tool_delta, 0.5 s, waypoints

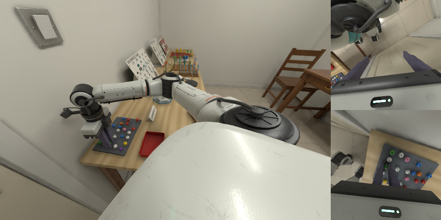R -261 453 309, 0 100 -1, -2 1 100, 17. L -251 197 -269, 0 100 0, -50 0 -87, 128. Base. Head -60 39. Camera 487, 0 64 77, 100 0 0

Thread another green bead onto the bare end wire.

R467516442500500509497 L500500500 B500500500
